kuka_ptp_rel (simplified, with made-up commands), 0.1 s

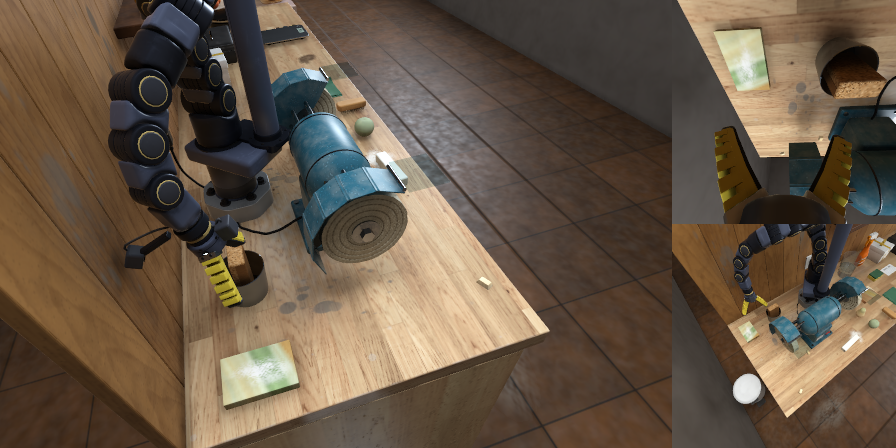R joints -12 8 -29 25 77 24 51, 282 267 184, -20 24 -95, -81 -58 2, 79. Camera 526 600 630, -61 -38 -70, -47 88 -7

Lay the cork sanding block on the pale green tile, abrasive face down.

PTP_REL {A1 -1.57, A2 -0.63, A3 -0.17, A4 1.89, A5 2.23, A6 0.03, A7 -7.56}
GRIP(78.1)
